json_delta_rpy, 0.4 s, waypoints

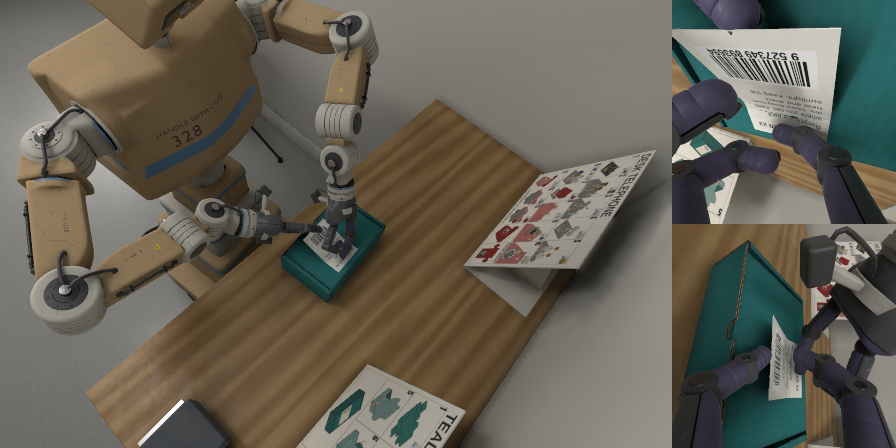R 445 -34 952, 63 65 -42, 57 -2 82, 18, tips 0 -19 146, 0 16 146. L 529 -28 928, 41 -38 -83, 12 92 -37, 0, tips 0 -2 145, 0 -11 109. Base. Camera 673 -370 1755, -21 42 -88, 80 59 8

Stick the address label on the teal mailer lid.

{"right": {"position": {"x": -1.7, "y": -0.1, "z": 0.8}, "rotation": {"roll": 0.0, "pitch": 0.2, "yaw": 0.2}, "grip": 0.12, "thumb": {"thumb_x": 0.0, "thumb_y": 2.2, "thumb_z": -0.9}, "index": {"index_x": 0.0, "index_y": 0.1, "index_z": 0.0}}, "left": {"position": {"x": 0.8, "y": 2.1, "z": -11.6}, "rotation": {"roll": 0.7, "pitch": 0.4, "yaw": 0.1}, "grip": 0.16, "thumb": {"thumb_x": 0.0, "thumb_y": 28.4, "thumb_z": 10.1}, "index": {"index_x": 0.0, "index_y": -0.6, "index_z": -0.1}}}
